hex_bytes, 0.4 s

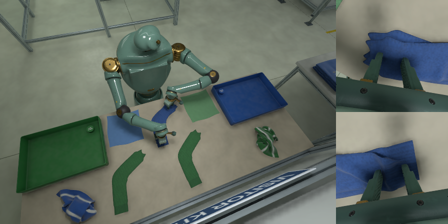R -7 1075 327, 0 100 1, 24 1 -97, 38. L 61 1076 605, 0 100 1, -69 0 -73, 36. Base. Camera 1094, 4 89 46, 100 -4 0

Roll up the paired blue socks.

8077DB664804800838A7D8167C66537FD7FD86BAD0800800800
